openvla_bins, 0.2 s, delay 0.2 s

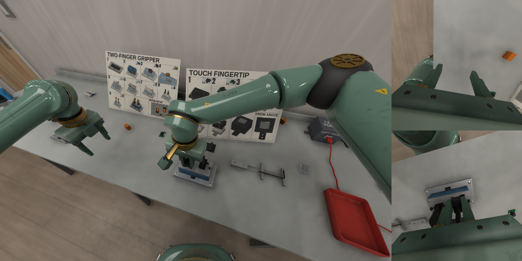R -27 109 457, 1 66 75, -95 -24 21, 21. L -361 51 492, 0 67 75, 38 -69 62, 66. Base. Head 0 48. Camera 504, 0 -67 -75

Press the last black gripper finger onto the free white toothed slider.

127 131 131 128 128 128 1 128 128 128 128 128 128 154 128 128 128 128 128
